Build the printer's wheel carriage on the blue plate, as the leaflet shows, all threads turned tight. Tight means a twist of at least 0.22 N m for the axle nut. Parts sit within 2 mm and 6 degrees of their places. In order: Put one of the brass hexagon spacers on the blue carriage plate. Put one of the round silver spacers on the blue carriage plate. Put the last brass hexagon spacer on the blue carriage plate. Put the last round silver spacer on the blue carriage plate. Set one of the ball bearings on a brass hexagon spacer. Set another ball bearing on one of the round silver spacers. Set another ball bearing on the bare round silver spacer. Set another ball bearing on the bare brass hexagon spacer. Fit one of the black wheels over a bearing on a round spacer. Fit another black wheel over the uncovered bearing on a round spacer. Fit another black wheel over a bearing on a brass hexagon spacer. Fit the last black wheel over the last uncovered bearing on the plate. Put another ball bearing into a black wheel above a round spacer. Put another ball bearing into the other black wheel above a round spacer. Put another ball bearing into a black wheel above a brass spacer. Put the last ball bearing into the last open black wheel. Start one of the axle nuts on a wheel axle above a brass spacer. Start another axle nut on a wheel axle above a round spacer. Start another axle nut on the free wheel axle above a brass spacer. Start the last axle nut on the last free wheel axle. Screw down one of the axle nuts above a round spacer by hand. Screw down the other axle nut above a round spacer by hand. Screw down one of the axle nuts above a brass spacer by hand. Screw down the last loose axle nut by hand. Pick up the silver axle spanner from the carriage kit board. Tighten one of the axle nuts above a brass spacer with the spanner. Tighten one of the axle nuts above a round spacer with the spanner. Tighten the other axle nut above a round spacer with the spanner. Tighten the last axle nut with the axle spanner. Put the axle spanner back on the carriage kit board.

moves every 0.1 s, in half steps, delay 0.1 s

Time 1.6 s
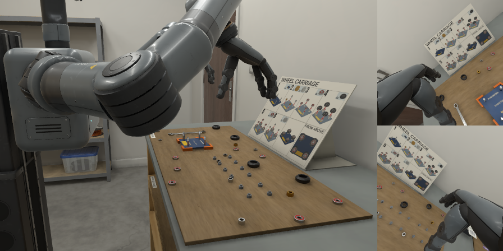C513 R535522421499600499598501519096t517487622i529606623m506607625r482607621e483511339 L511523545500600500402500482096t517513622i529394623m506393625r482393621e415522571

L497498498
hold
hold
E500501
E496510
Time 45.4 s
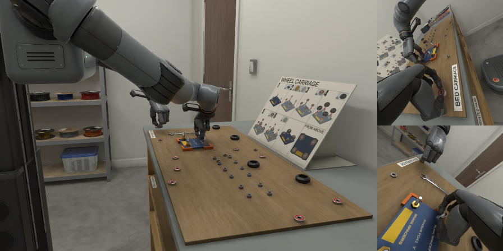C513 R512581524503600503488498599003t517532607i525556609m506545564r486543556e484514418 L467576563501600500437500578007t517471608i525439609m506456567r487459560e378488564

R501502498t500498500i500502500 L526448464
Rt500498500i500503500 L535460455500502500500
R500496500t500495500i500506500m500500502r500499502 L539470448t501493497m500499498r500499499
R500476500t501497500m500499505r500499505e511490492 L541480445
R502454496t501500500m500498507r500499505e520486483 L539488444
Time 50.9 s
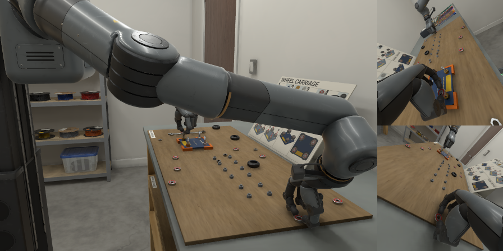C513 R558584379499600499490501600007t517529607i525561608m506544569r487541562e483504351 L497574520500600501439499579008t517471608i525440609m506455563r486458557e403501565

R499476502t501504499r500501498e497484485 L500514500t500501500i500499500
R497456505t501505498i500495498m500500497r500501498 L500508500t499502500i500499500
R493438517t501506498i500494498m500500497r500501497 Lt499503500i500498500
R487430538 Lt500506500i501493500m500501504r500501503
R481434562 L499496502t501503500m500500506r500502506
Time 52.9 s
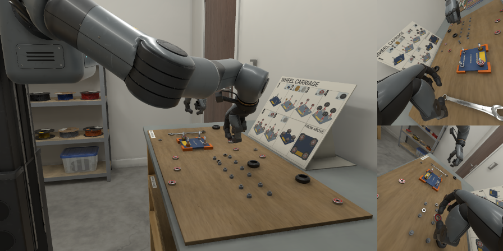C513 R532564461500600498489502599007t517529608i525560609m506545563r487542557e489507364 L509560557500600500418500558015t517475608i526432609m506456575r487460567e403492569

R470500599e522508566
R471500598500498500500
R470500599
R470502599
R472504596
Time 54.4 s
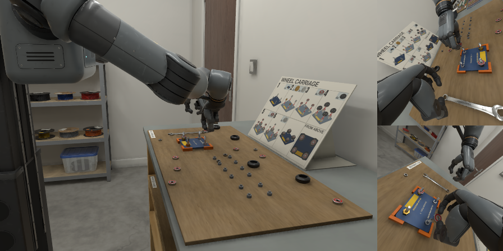C513 R518569504498600499488501599007t517529608i525560609m506545563r487542557e492511399 L508560557501600500418500558015t517475608i526432609m506456575r487460567e403492569

R493514496503500511500
R497512496
R498508499
R500508500
R500508500
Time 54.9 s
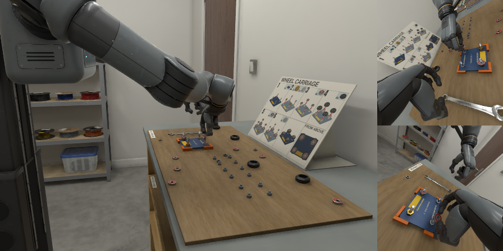C513 R516572504493600500488499599007t517529608i525560609m506545563r487542557e491512399 L508560557501600500418500558015t517475608i526432609m506456575r487460567e403492569

R500508500
hold
hold
hold
R500514500t502509496i499491495
R500526500t502507497i500493496
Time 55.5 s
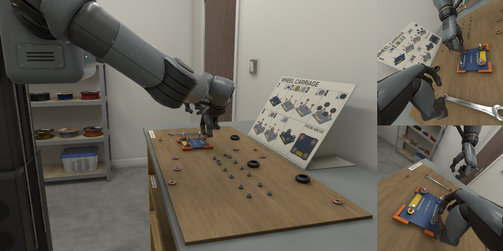C513 R517573504493600500488499599007t517529608i525560609m506545563r487542557e490513399 L508560557501600500418500558015t517475608i526432609m506456575r487460567e403492569

R498524499t501502499i500498499
R500516500t500499500i500501500 L502500496
R500508500t500498500i500502500 L510502481
R498504499i500503500 L522506462
Rt500496500i501505500m500500501r500500501 L533510447
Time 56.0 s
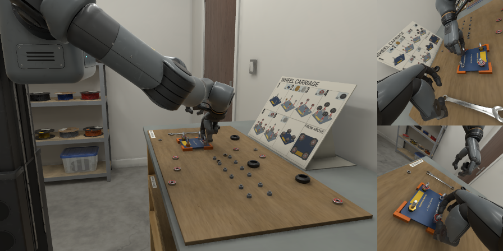C513 R516578504493600500488499599008t517529608i525561609m506545563r487542557e489514401 L509561555501600500418500558015t517475608i526432609m506456575r487460567e404493568

R501498498t500496500i501506500m500499505r500499505 L537512438
R503478499t500497500m500498507r500498506 L537510434
R503456495t500499500m500499507r500498507 L536510436
R515446476500502500500m500500506r500499505 L536512436500502500500
R531448451499504502500m500500505e518478453 L536512436
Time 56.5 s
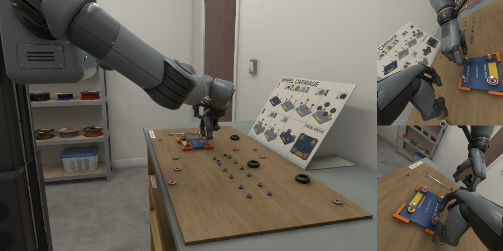C513 R517574504493600500488499599015t517525608i526568609m506544570r487540563e490513399 L519564540500600500418500558015t517475608i526432609m506456575r487460567e413501566

R545466429499506502500 L539510435
R553484417500510500500r500500501 L539510435
R556498412500514500500 L539512435
R556502412498518499500 L537512434
R553506413497520501500 L536512436
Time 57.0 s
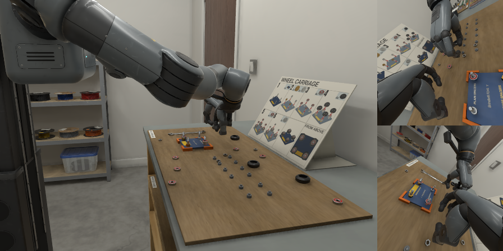C513 R530566483493600500497499600015t517525608i526568609m506544575r487540567e492510381 L531567521500600500419500558015t517475608i526432609m506456575r487460567e428511558

R553506413497522501500 L535512437500502500500
R556508412498524499500 L536514436
R556508412496524498500e490490451 L538516436
R556508412496526498500e490488454 L536518440
R556506412499528497500e486490454 L532520444
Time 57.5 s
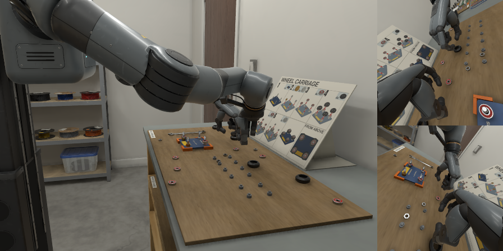C513 R545568460494600499519502598015t517525608i526568609m506544575r487540567e490508367 L541571504499600500419499559015t517475608i526432609m506456575r487460567e440516548

R553506413499528497500 L522524459
R553506413496528498500 L512524477
R556506412496528498500 L504516493
R555508414499528497500
R555506414499528497500 L499500502
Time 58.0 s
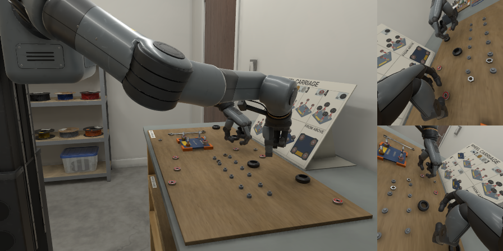C513 R561570436496600499544502590015t517525608i526568609m506544575r487540567e486506358 L546576496500600500419500559015t517475608i526432609m506456575r487460567e444519543

R555506414497526496500
R555506414497524496500
R554510411498524499500
R556510412499522497500
R554510415497518496500
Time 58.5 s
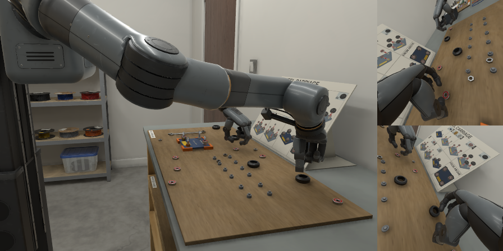C513 R576572413497600499564502577015t517525608i526568609m506544575r487540567e486505356 L546576496500600500419500559015t517475608i526432609m506456575r487460567e444519543

R547514423498514499500
R540518437499512497500
R526522459499510497500
R514522478498506499500
R506514492
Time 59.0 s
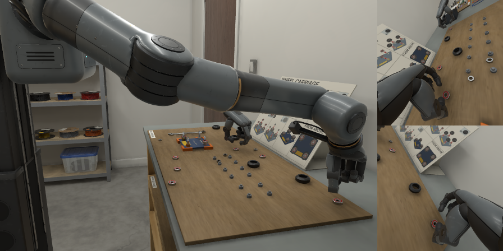C513 R587577397499600499572502569015t517525608i526568609m506544575r487540567e489505361 L546576496500600500419500559015t517475608i526432609m506456575r487460567e444519543

hold
hold
hold
hold
hold
L500510500
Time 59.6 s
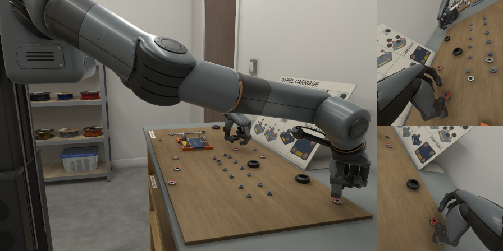C513 R588578397499600498573502569015t517525608i526568609m506544575r487540567e489505361 L546576496500600500419500559015t517475608i526432609m506456575r487460567e444519543

L501520498
L501524498
L500522500t500497500i499503500
L498518499t500495500i499505500
L498510499i499505500
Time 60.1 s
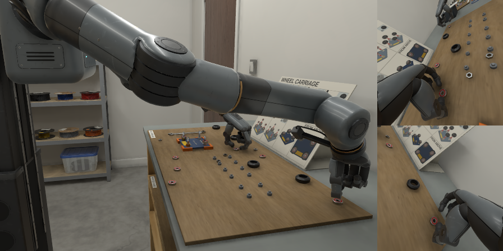C513 R588578397499600498573502569015t517525608i526568609m506544575r487540567e489505361 L546582496500600500419500559011t517473608i526435609m506456575r487460567e444520541

L500504500i499506500
Li499506500
Lt500503499i500501499
Lt501500499i500502498m500500499r500500499
Lt501497498i500502498m500500497r500500497
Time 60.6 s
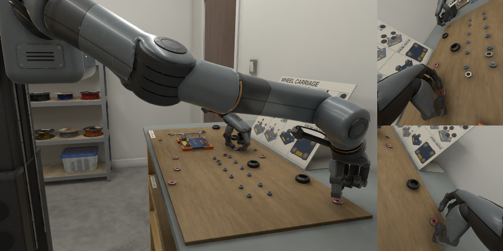C513 R588578396499600498573502569015t517525608i526568609m506544575r487540567e489505361 L546582496500600500419500559008t517473607i525440609m506456575r487460566e444520541

Li500504499
Lm500500497r500500497
Lt500497499i499505498m500500497r500500497
L500500500t500496498m500500497r500500497
L499490502i500506497m500500497r500500497
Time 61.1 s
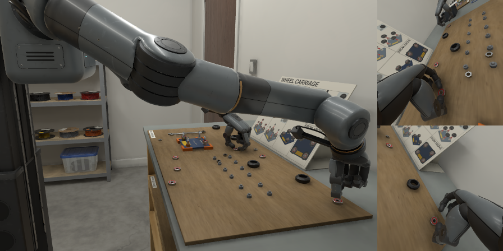C513 R588578396499600498573502569015t517525608i526568609m506544575r487540567e489505361 L546582496500600500419500559007t517471608i525440609m506456570r487459562e444520541

L499476502t501494498i500507497m500500497r500500497
L495456504501502498500
L487438511m500500497r500499498
L470432527500502500500e475470548
L453440545499504502500e458466557
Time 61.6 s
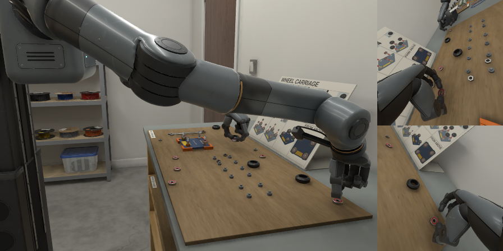C513 R588578396499600498573502569015t517525608i526568609m506544575r487540567e489505361 L544572498501600501420500560007t517471608i525440609m506456566r487459558e443518544

L439458560499504502500m500499498r500499499
L430476567499506502500
L427492570500506500500
L429500569500506500500
L435504563
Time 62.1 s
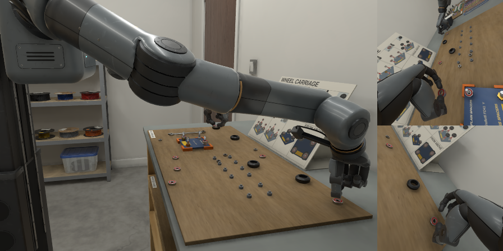C513 R588578397499600498573502569015t517525608i526568609m506544575r487540567e489505361 L526564514501600501422500563008t517471608i525440609m506455564r487458557e427509559

L444506554499504502500
L459512539499504502500
L476514524
L490510510
L498504504
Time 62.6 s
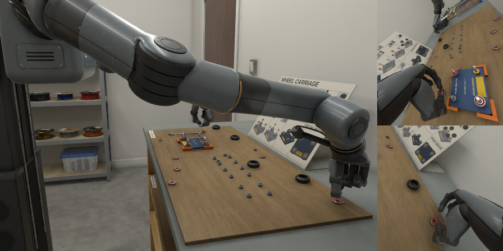C513 R588578397499600498573502569015t517525608i526568609m506544575r487540567e489505361 L515566525501600500424500565008t517471608i525440609m506455564r487458557e413503565

hold
hold
R500510500 L492508494
R500520500 L487516491502500501500
R499524502 L489518494
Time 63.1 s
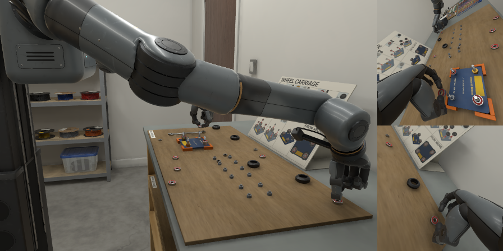C513 R588580397499600498573502569015t517525608i526568609m506544575r487540567e489506363 L514568524500600501424500565008t517471608i525440609m506455564r487458557e412503564

R500522500t500503500i499497500 L496514498
R500518500t500505500i499494500 L500510500
R500510500 L500508500
R501504498i499494500 L500508500
Ri499494500 L498506499
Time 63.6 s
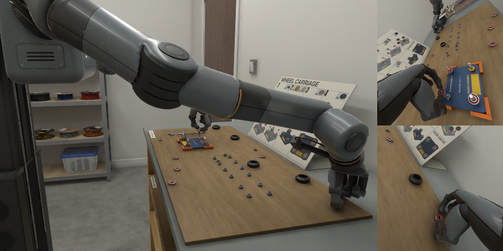C513 R588584396499600498573502569008t517529608i525562610m506544575r487540567e490507365 L513571524500600501424499565008t517471608i525440609m506455564r487458557e412504564

Rt501498499i500498498
Rt501501498i500497497m500500498r500500498 L500502500
Rm500500497r500500497
Rt501505499i500497499
Rt500504499m500500497r500500497 L500500500
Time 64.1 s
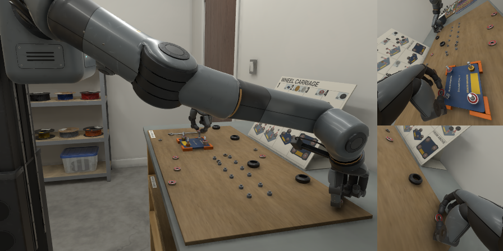C513 R588584396499600498573502569007t517528607i525560608m506544572r487540564e490507365 L513572524500600501424499565008t517471608i525440609m506455564r487458557e412505564

Rm500500497r500500497 L500512500
R500500500m500500497 L500526500t501495498i500505497
R500492500i500495499m500500497r500501498 L500526500t500498499i500502499
R499478502t501505498i500494498m500500497r500501498e497488480 L500516500t500501500i500499500
R495456504 L500506500t500502500
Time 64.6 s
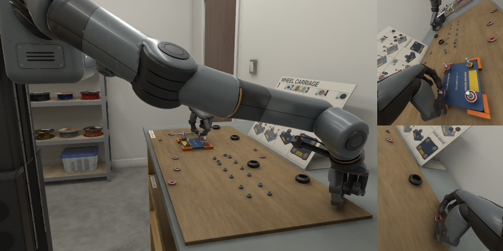C513 R588582397499600498573502569007t517529607i525560609m506544568r487541560e489506363 L513576524500600501424499565008t517472608i525440609m506455564r487458557e413507563

R489438512500502500500t501507498i499493497m500500497r500501498 L498502499t500503500i500497500
R472430531500504500500 Lt500506500i501492500m500501504r500501503
R458432550500504500500m500501498r500501498 L500496500t500501500i500496500m500501507r500501505
R445448566500506500500 L500478500t501505500i501492500m500502508r500501505
R439468576502508501500 L502458505t500508501i501490500m500500506r500501506
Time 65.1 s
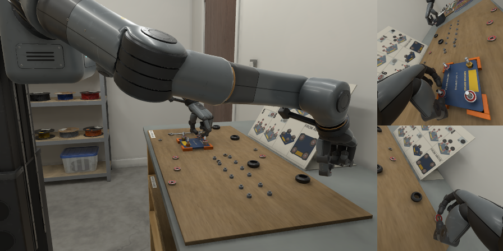C513 R581567404499600497575502566007t517529608i525560610m506544565r487542558e485502353 L513576524500600501424499565014t517476608i526434609m506456569r487459561e413507563

R435484581502508501500 L511450526t500508501m500500504
R432494582502510501500 L522456552500498500500t500504500m500499503r500501504
R434498583502510501500m500500499r500501499 L531476573500494500500t500501499r500500502
R434500583500510500500 L538494586500492500500
R434500583500512500500 L539506589500492500500
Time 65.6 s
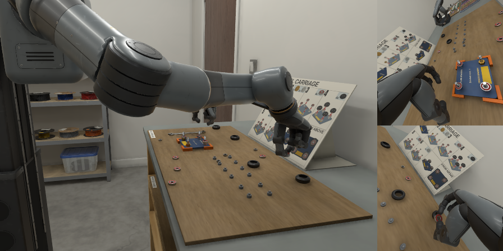C513 R563564425500600498580501560007t517529608i525560610m506545564r486543557e479507349 L518566536500600501423499563027t517483608i527424609m506456575r487460567e414501565

R432502582500512500500 L539508589498490499500
R432502582500512500500e496532529 L537512588500488500500
R433500580500514500500 L537514588500488500500
R432500582502514501500 L539516589501488498500
R435502581501512503500 L537518588501488498500
